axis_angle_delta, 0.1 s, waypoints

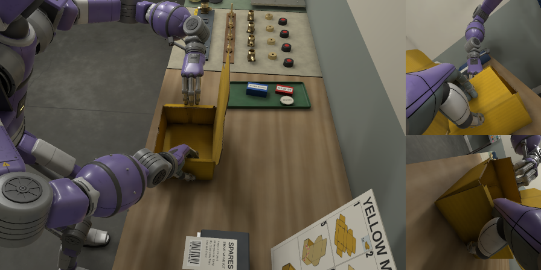R 524 -98 21, 52 10 -85, -6 99 8, 6, tips 12 36 123, 21 57 123, 4 57 124, -13 57 121. L 492 121 107, 1 -42 -91, -4 91 -42, 32, tips 15 -23 125, 21 -69 125, 4 -71 125, -13 -72 122. Base. Camera 603 -723 813, -5 70 -71, 100 9 1

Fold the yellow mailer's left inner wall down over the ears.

right position: 0.2 -0.4 -1.4; rotation: 0.19 -0.90 0.40 1.4; gripper: 0.0; thumb: 0.4 1.2 -0.3; index: 0.0 -0.3 -0.1; middle: 0.0 -0.2 -0.1; ring: 0.0 -0.2 -0.1
left position: 0.3 -0.6 -0.8; rotation: 1.00 0.02 0.01 11.8; gripper: 3.4; thumb: 0.0 0.0 0.0; index: 0.1 -0.5 0.1; middle: 0.0 0.0 0.1
base: 0.1 0.0 0.0
